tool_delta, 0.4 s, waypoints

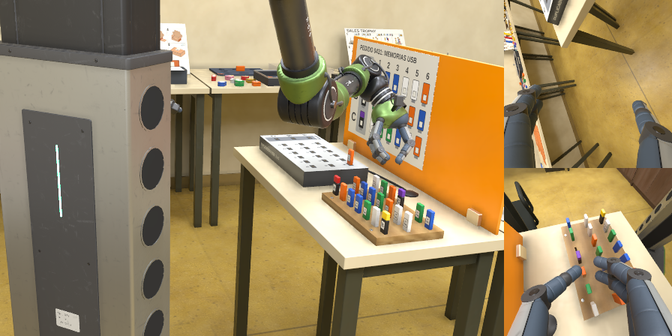R 351 376 1269, -3 74 -68, -99 -10 -7, 17, tips 0 -17 145, 12 17 147, -12 17 146. L -221 398 1501, 27 69 67, -26 72 -64, 126, tips 0 75 145, 12 -74 147, -12 -74 147. Base. Camera 1263, 2 31 95, 100 -5 0

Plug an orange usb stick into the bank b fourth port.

R454486566511519490499t500500500i500500500m500500500 L500500500 B500500500
